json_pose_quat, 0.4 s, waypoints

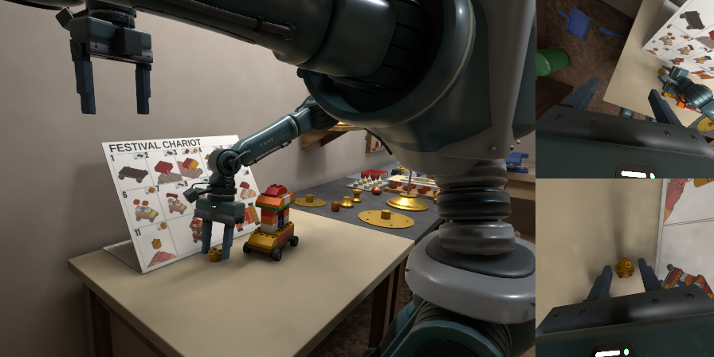R 433 121 21, -4 17 -98, 98 19 0, 46. L 423 332 344, 1 0 -100, 19 -98 0, 88. Base. Camera -106 585 346, 63 -75 -21, -76 -64 3
{"right": {"position": [0.433, 0.121, 0.021], "rotation": [0.069, -0.633, -0.769, -0.054], "gripper": 0.046}, "left": {"position": [0.423, 0.332, 0.344], "rotation": [0.000, -0.995, -0.097, -0.005], "gripper": 0.088}, "base": [0.000, 0.000, 0.000]}

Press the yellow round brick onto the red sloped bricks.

{"right": {"rotation": [0.069, -0.633, -0.769, -0.055], "gripper": 0.004}, "left": {"position": [0.423, 0.332, 0.345], "rotation": [0.000, -0.995, -0.100, -0.001]}}
